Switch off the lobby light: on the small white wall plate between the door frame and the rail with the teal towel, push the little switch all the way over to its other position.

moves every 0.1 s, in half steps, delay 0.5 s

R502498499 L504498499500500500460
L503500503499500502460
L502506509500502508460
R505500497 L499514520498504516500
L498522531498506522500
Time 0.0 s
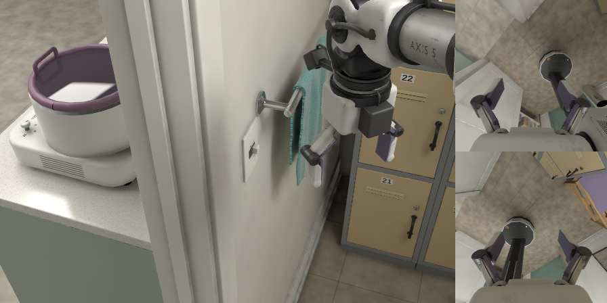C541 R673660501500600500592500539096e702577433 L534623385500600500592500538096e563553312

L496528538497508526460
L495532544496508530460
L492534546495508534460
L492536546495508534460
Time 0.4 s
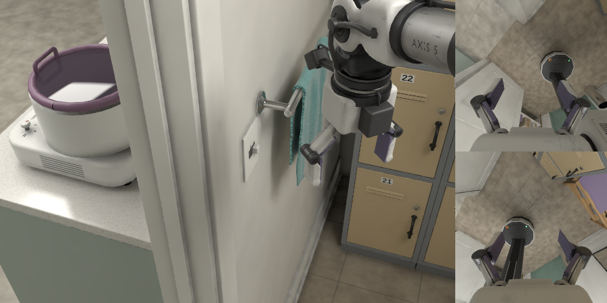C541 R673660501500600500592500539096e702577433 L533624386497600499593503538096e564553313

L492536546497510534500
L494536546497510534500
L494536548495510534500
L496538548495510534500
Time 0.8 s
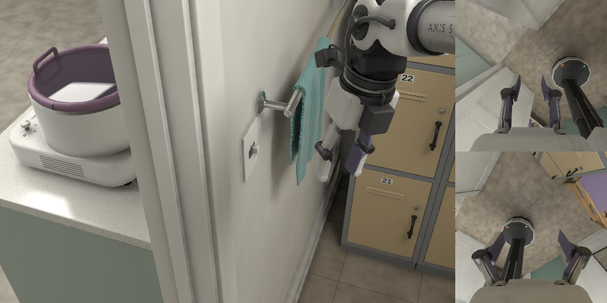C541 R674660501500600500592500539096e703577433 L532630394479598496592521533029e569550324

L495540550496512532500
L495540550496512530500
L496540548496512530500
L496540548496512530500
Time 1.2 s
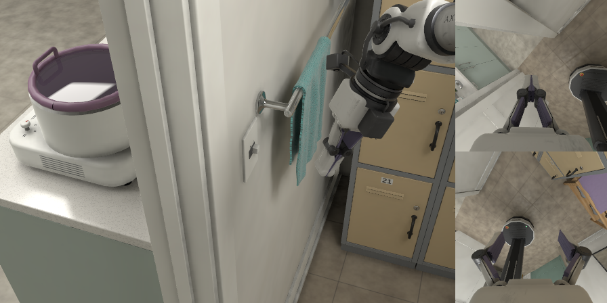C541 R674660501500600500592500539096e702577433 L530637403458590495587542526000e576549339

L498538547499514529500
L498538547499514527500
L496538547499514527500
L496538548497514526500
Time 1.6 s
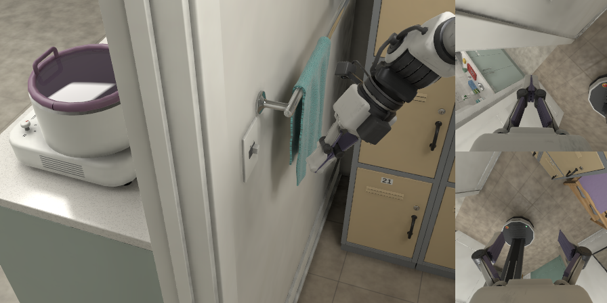C541 R674660501500600500592500539096e703577433 L528645413440579495578560518000e583553355

L496536547499514527500
L496536547500514525500
L496534547502514525500
L499534545502516525500
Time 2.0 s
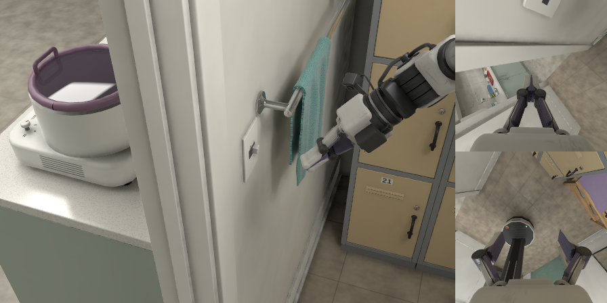C541 R674660501500600500592500539096e703577433 L527654424424565499565576509000e590562372

L499532545501516527500
L499532545504518526500
L499530545504518526500
L499530543504518526500
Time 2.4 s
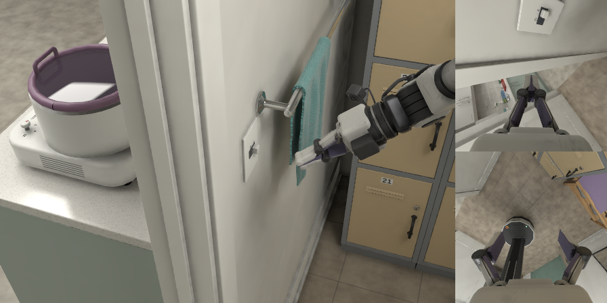C541 R674660501500600500592500539096e703576433 L526661433416553505554584503000e592570381

L500528541504518526500
L500528539506518526500
L501526537505518528500
L502526533507518529500
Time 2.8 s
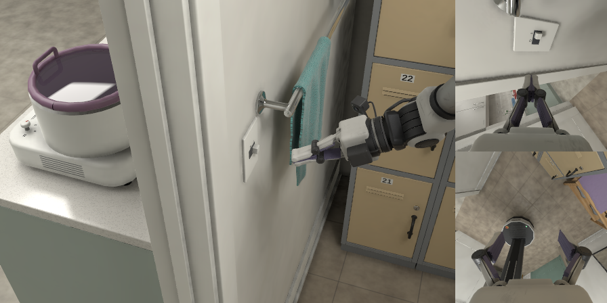C541 R674660501500600500592500539096e703576432 L526668442409539514539592499000e593581390

L503522530506518526500
L504520524506516524500
L504514518505514520500
L504510509504510516500
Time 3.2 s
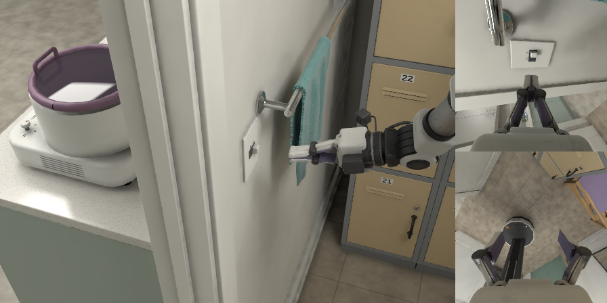C541 R674660501500600500592500539096e703576432 L525674450406522525522597497000e592593396

L501506502
L500500500501502504500
L501498498
hold
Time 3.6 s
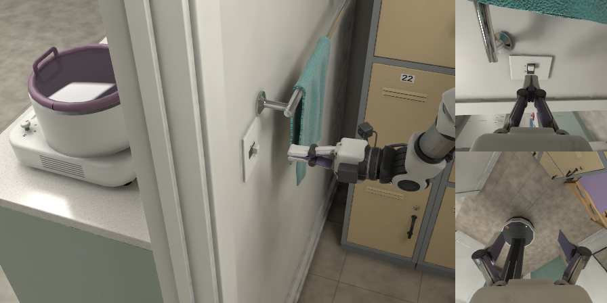C541 R674660501500600500592500539096e703576432 L526679457407506536506600499000e591605400

hold
hold
hold
L501496496
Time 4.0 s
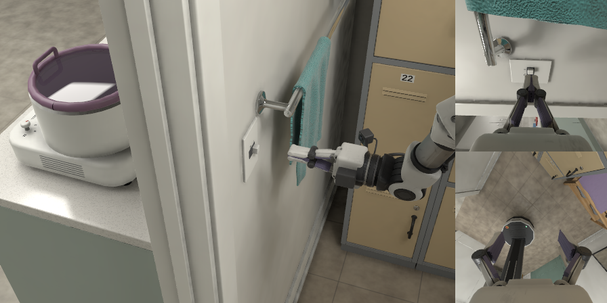C541 R674660501500600500592500539096e703576432 L526680458408500539500600500000e590610400

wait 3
L482498512
L464498526
L447498536
L443498537
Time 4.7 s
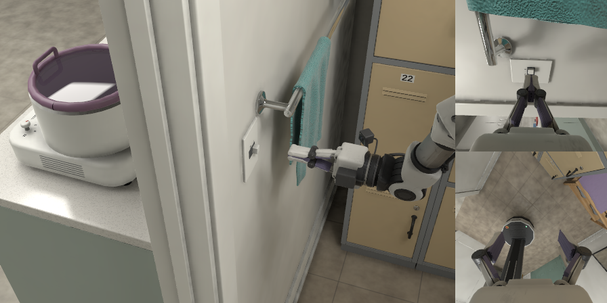C541 R674660501500600500592500539096e703576432 L526680458408500539500600500000e590610400

L447498528
L461496517
L475496502
L485496494
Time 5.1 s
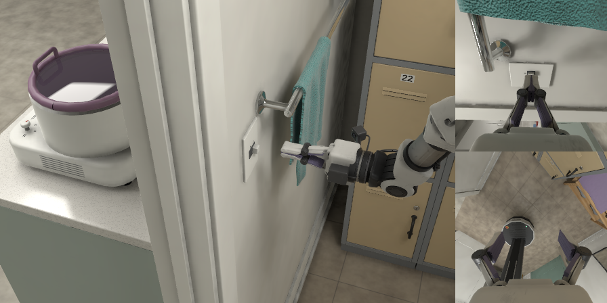C541 R674660501500600500592500539096e703576432 L522680461408500539500600500000e587612400

L490498483
L491498479
L490498475
L492498477
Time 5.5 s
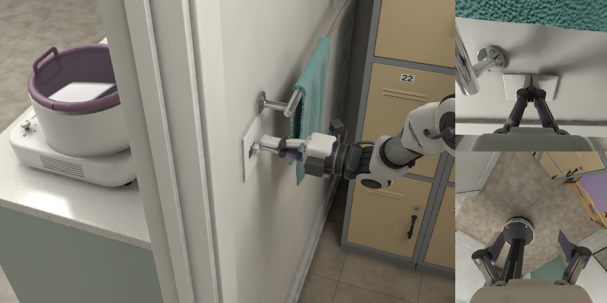C541 R674660501500600500592500539096e703576432 L512680466408500539500600500000e582617399

L496498484
hold
L498498491
hold
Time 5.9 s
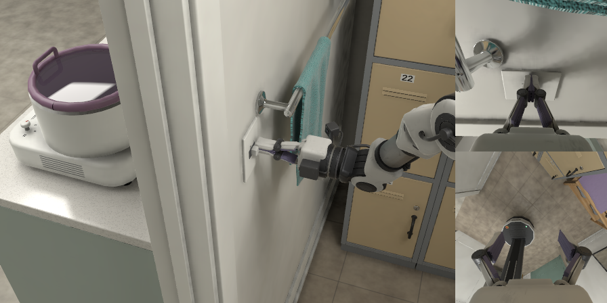C541 R674660501500600500592500539096e703576432 L509680464408500539500600500000e580617398

hold
L508498492
L523498492
L541498484
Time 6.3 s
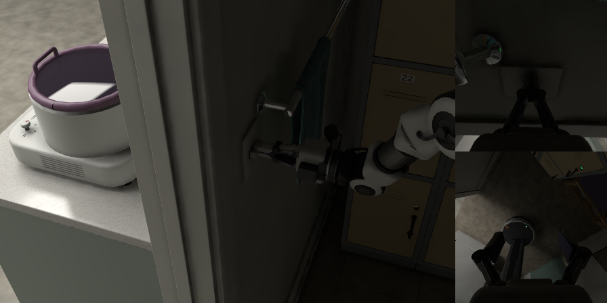C541 R674660502500600500592500539096e703576432 L509680462408500540500600500000e578615397

L555496479500500500540
L564496475502500501540
R502500499 L567498472500500500540
L565500474500498500540
L560498474500498500540
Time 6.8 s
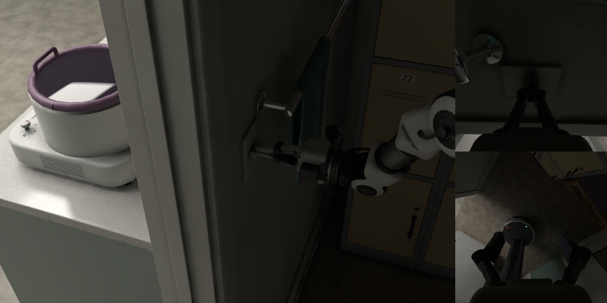C541 R673660501500600500592500539096e703576432 L510680462408500539500600500000e579615397

L549498478500498500540
L534498482500500500535
L517500490
R501498498 L507498496
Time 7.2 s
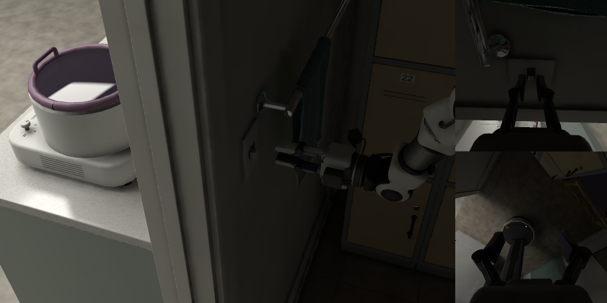C541 R674660501500600500592500539096e703576432 L522680457408500540500600500034e586610399

hold
L501498498
hold
hold
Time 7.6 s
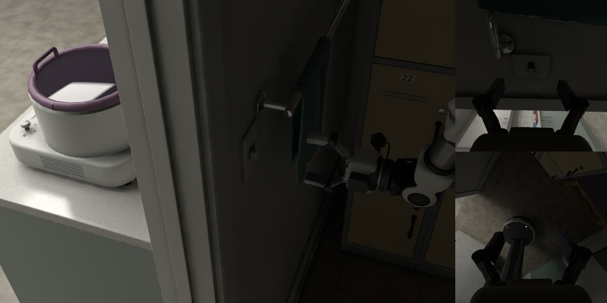C541 R674660501500600500592500539096e702576432 L532679453408500540500600500096e593607401

L501498496
hold
hold
hold
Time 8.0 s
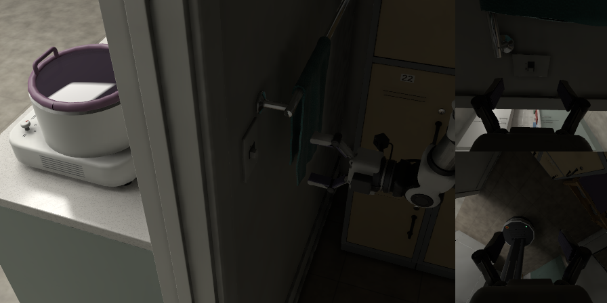C541 R674660501500600500592500539096e702577433 L532680453408500540500600500096e594607401

hold
hold
hold
hold
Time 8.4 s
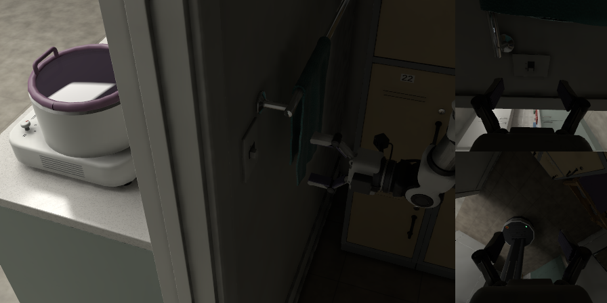C541 R674660501500600500592500539096e703577433 L532680453408500539500600500096e594607401

hold
hold
hold
hold
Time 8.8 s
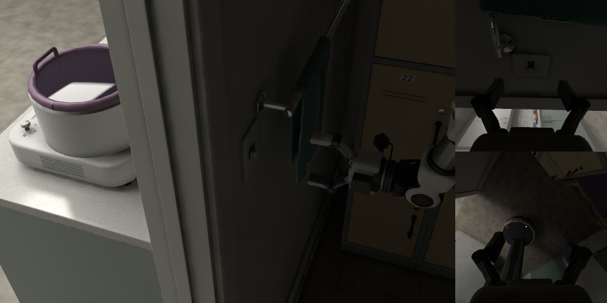C541 R674660501500600500592500539096e703577433 L532680453408500539500600500096e594607401

done
